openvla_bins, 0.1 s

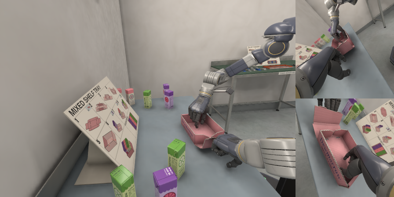R 262 128 703, 7 93 36, -76 28 -59, 18, tips 15 24 124, 15 71 125, 7 43 74, -10 40 66, -21 39 60. L 272 207 488, 4 79 61, 13 60 -79, 18, tips 15 -24 124, 15 -69 126, 6 -43 74, -10 -40 66, -22 -39 60. Base. Camera 1293, -7 -93 -37

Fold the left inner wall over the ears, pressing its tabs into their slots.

128 128 128 128 128 128 68 128 128 128 128 128 128 128 128 128 128 128 128 128 128 128 127 125 133 128 128 128 46 128 128 128 128 128 128 128 128 128 128 128 128 128 128 128 128 128 128
